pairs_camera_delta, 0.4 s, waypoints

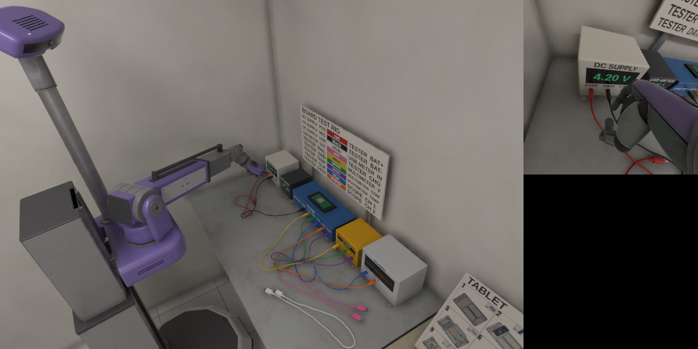R -25 5 1794, -2 59 81, 100 6 -2, 4, tips 17 31 104, 18 64 105, 6 36 86, -8 31 78, -18 32 70. Base. Camera 1098, -12 -81 -57

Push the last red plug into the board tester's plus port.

position x=+5 y=+10 z=-15 rotation rx=-3.5 ry=-26.9 rz=-20.4 grip=+1 thumb thumb_x=+0 thumb_y=+0 thumb_z=-1 index index_x=+0 index_y=+1 index_z=+0 middle middle_x=+0 middle_y=-1 middle_z=+0 ring ring_x=+0 ring_y=+0 ring_z=-1 little little_x=+0 little_y=+0 little_z=+0 | base forward=+0 left=+0 turn_left=+0.0
